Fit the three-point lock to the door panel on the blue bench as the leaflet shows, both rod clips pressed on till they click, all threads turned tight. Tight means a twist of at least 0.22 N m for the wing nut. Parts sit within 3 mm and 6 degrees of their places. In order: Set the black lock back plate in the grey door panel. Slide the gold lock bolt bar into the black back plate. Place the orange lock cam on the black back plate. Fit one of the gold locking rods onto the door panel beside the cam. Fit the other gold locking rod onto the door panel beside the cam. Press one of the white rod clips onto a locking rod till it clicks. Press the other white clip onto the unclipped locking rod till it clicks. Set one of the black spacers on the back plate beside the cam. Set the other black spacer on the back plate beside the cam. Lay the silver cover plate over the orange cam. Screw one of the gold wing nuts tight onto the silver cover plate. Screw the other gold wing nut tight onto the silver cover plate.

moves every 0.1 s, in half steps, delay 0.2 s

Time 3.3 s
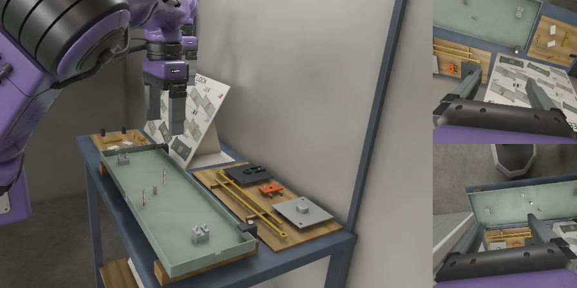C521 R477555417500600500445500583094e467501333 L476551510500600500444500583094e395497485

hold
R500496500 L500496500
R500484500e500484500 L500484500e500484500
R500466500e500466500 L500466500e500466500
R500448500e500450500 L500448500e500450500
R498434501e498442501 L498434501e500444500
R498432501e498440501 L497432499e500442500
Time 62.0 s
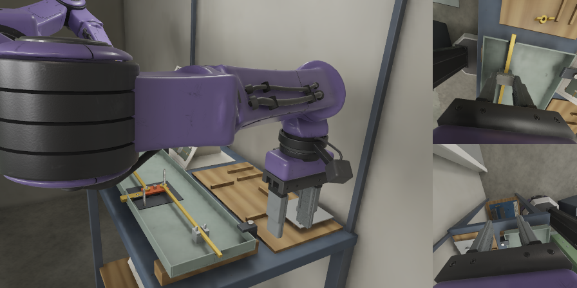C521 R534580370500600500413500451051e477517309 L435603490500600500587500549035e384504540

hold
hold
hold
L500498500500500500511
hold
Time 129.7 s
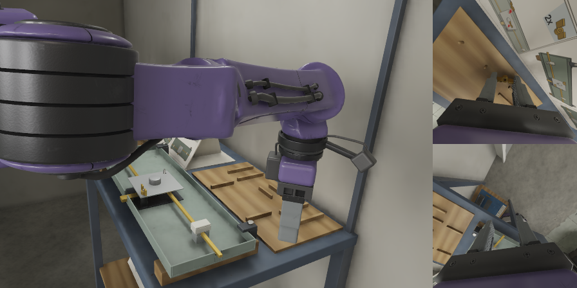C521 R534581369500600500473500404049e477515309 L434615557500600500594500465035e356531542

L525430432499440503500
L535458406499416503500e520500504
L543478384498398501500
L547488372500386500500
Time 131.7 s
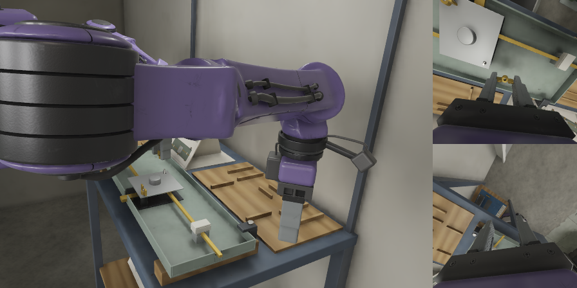C521 R534581369500600500473500404049e477515309 L467596471499600500432499573035e412523531

hold
hold
hold
hold
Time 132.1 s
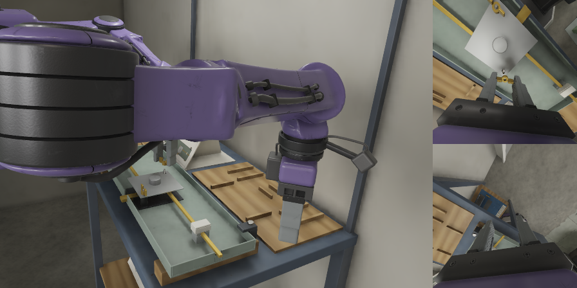C521 R534581369500600500473500404049e477515309 L470596462500600500414500551035e418520525

hold
hold
hold
hold
L499500498
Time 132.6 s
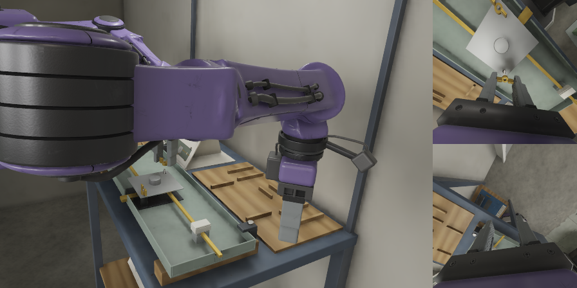C521 R534581369500600500473500404049e477515309 L470596462500600499414500551035e418520525

L500502494502500499500
L499506490
L499506490
L499506492
hold
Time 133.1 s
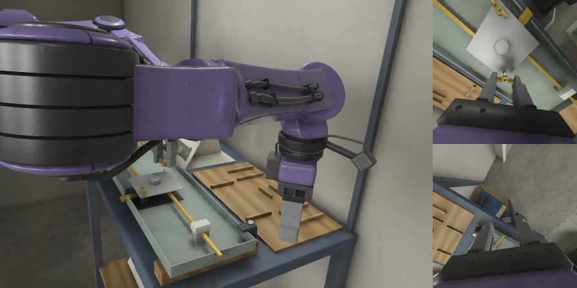C521 R534581369500600500473500404049e477515309 L470597461500600500414500551035e419520524

L499506498e503510497
L500510500e503512497
L500514500e502516499
L500514500
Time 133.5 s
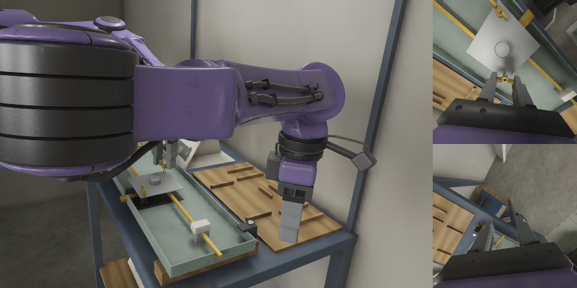C521 R534581369500600500473500404049e477515309 L470598460500600500414500551035e420520524

L498516501
L498514501
hold
hold
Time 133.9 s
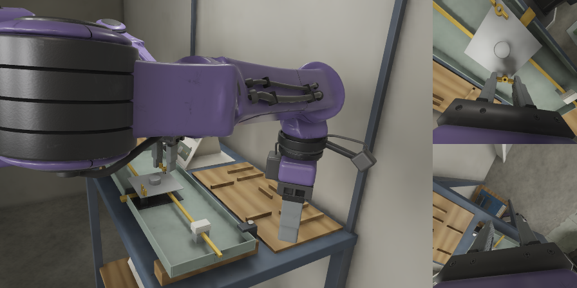C521 R534581369500600500473500404049e477514309 L470600460500600500414500550035e420522524

hold
L500500500500550500500e500510500
L500500500500598500500e495526504
L498500501500638500500
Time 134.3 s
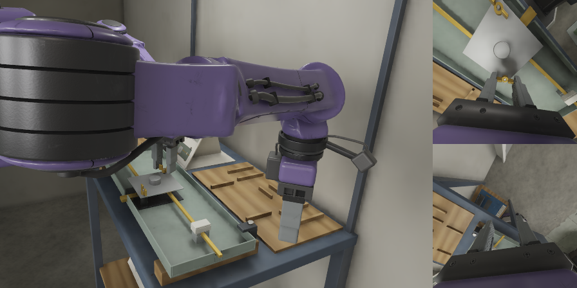C521 R534581369500600500473500404049e477514309 L470601460500600500414500551035e420523524

L498500501500654500500e490538508
L498500501500660500500e491540505
L498500501500664500500
L498500501500664500500e491540503
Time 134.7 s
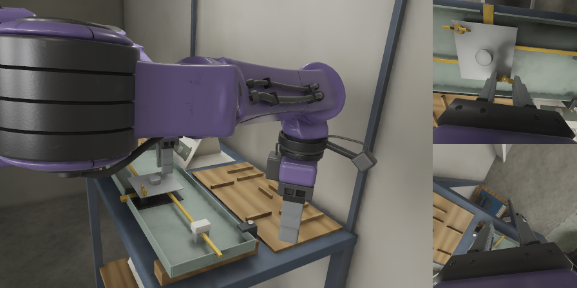C521 R534581369500600500473500404049e477514309 L470601460500600500468500595035e419527524

L499500503500664500500
L499500503500664500500e490540501
L499500503500664500500
L499500503500664500500e491538499
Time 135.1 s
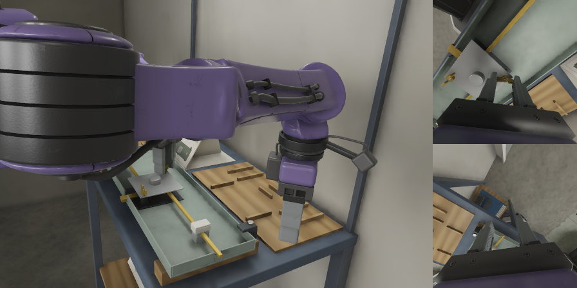C521 R534581369500600500473500404049e477515309 L470601460500600500554500584035e418533525

L499500503500664500500e492538496
L501500502500664500500
L501500502500664500500e490536497
L501500502500664500500
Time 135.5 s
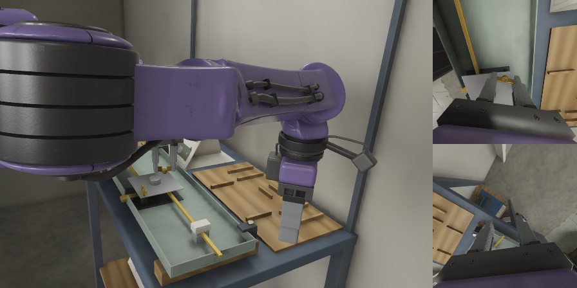C521 R534581369500600500473500404049e477515309 L470601460500600500599500511035e417538525

L501500502500656500500e492534494
L501500504500614500500
L501500504500566500510
hold
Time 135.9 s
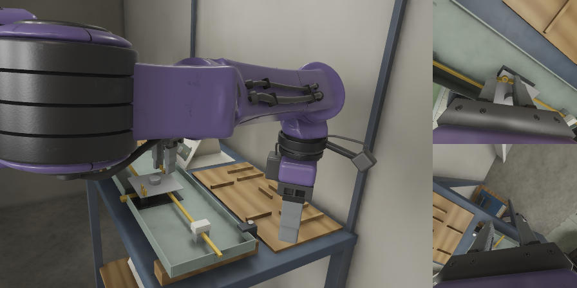C521 R534581369500600500473500404049e477515309 L470601460500600500573500432035e415543524

hold
L499500498500504500500
hold
hold
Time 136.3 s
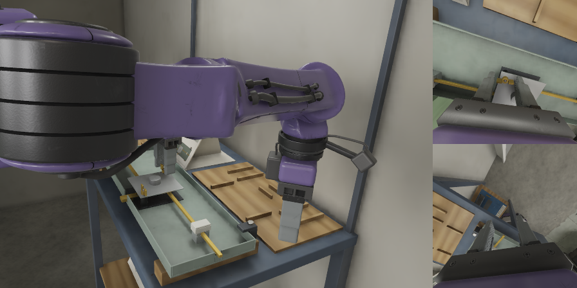C521 R534581369500600500473500404049e477515309 L470601461500600500559500419045e415545524

hold
hold
L501500502500468500500
L499500503500438500500e501490504
L499500503500412500500
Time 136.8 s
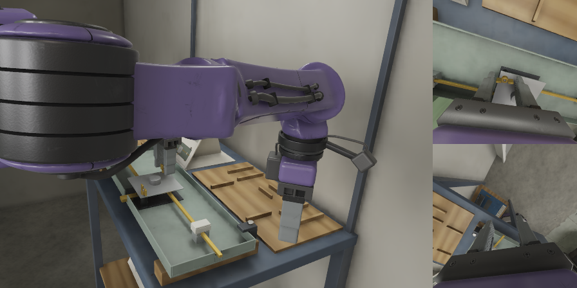C521 R534581369500600500473500404049e477515309 L470601460500600500558500419045e415545524

L500498500498402501500e503484503
L500498500500400500500
L503498503500404500500e503482503
L516496516500428500500
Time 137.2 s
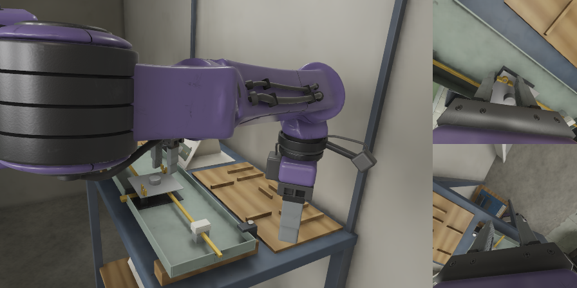C521 R534581369500600500473500404049e477515309 L470601461500600500585500447045e415543525

L531494528
L541494533
L541498526
L541498509e516504484
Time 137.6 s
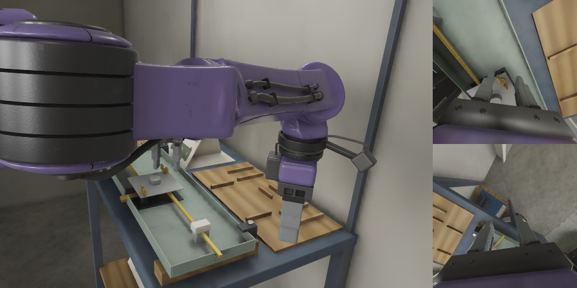C521 R534581369500600500473500404049e477515309 L472600462500600500599500487045e416540525

L537500492
L531500473
L521500455
L507500445
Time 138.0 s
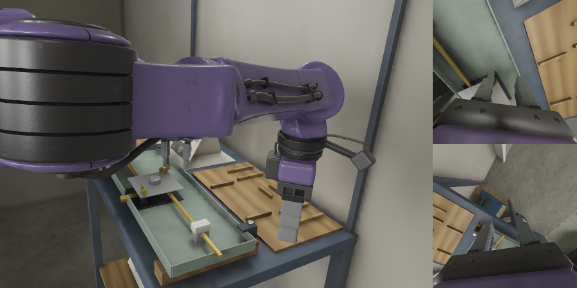C521 R534580369500600500473500404049e477515309 L478600465500600500599500489045e418540523

L491500444e523502475
L479500450e512504485
L467500465e501504497
L463500490500500500500e491502510
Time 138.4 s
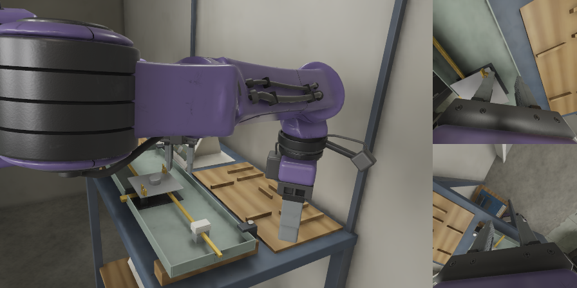C521 R534581370500600500473500404049e477515309 L480600458500600500599500489045e422540519

L463500508
L467500526
L476500542
L493500553
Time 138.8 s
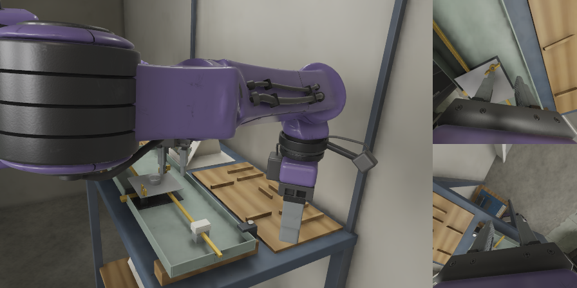C521 R534581369500600500473500404049e477515309 L476600455500600500599500489044e422540519

L508500561e474502524
L522500552
L531500536
L535500511
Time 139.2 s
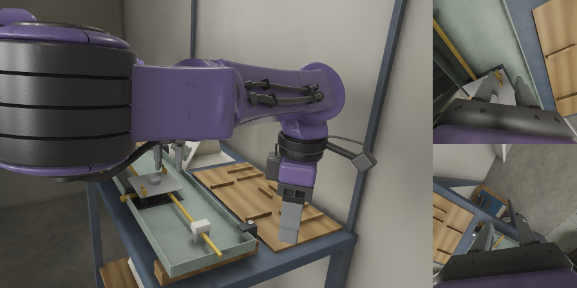C521 R534581369500600500473501404049e477515309 L473600461500600500599500489045e417540524

L535500490
L530500471
L521500457e530504469
L507500447e526508470
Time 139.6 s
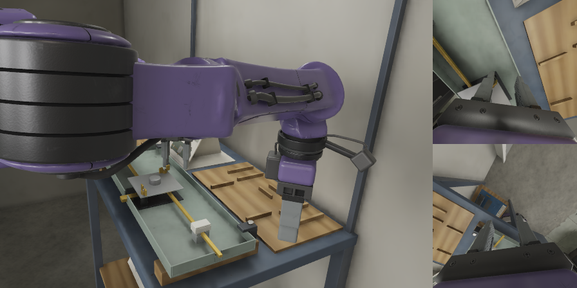C521 R534580369500600500474500404049e477515309 L478600465500600500599500489045e418540523

L493500443
L480500448
L468500462
L465500489
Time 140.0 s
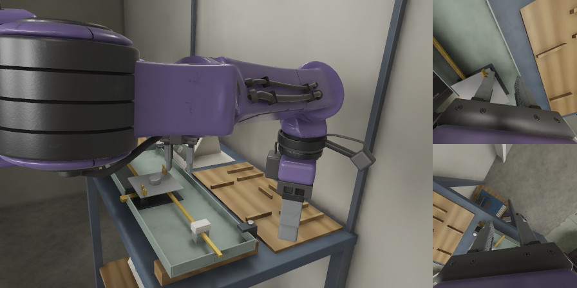C521 R534580370500600500474500404049e477515309 L480600460500600500599500489045e422540519

L463500510
L467500528
L476500542e467504532
L493500553
